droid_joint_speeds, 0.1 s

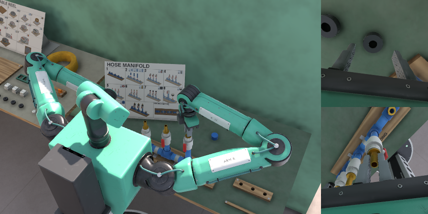R joints 114 55 -88 136 -64 95 -56, 360 -202 261, 0 0 -100, -67 -75 0, 14. L joints 106 55 -122 139 -98 72 -68, 372 227 51, 0 1 -100, 50 -87 -1, 72. Torso joints 546. Base. Camera -547 -645 1443, 59 37 -71, 49 -87 -5

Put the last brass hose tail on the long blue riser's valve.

[0.00, 0.00, 0.00, -0.01, 0.00, 0.01, 0.00, 1.00, -0.10, 0.02, -0.05, -0.03, -0.14, -0.05, -0.02, 0.35, -0.003, 0.000, 0.000, 0.00]
